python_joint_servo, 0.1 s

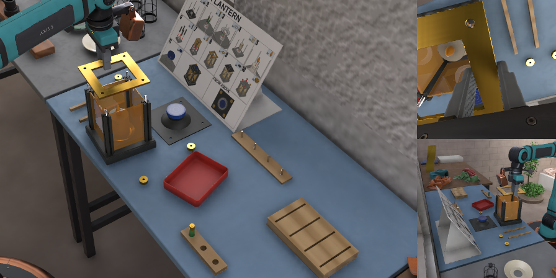R joints 7 -4 93 0 90 22, 617 -69 1058, 1 0 -100, 49 87 0, 26. Base. Camera -427 -956 2105, 63 33 -70, 50 -86 4
arm.servo_j([0.123, -0.062, 1.628, 0.001, 1.567, 0.385])
arm.gripper.move(0.026)
base.move(0.000, 0.000, 0.000)

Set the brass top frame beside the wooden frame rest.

arm.servo_j([0.029, -0.023, 1.562, 0.001, 1.595, 0.435])
arm.gripper.move(0.000)
